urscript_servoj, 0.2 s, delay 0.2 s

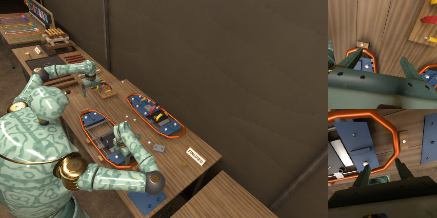R joints 102 57 -78 138 -125 121 47, 378 -214 910, 0 0 -100, -13 -99 0, 66. L joints 116 53 -93 86 137 -120 -23, 572 339 952, 0 0 -100, 99 -13 0, 102. Torso joints 204. Base. Camera -77 -744 1829, 64 45 -62, 65 -75 12
servoj([1.7820, 1.0033, -1.3665, 2.4085, -2.1872, 2.1072, 0.8156]) # right
rq_move(102) # right
servoj([2.0282, 0.9213, -1.6174, 1.5038, 2.3979, -2.0934, -0.4018]) # left
rq_move(18) # left
set_torso([0.204])
set_base([0.000, 0.000, 0.0000])

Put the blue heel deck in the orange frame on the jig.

servoj([1.7908, 1.3592, -1.3777, 2.4151, -2.1653, 2.0769, 0.4847]) # right
set_base([0.000, 0.000, -0.0004])
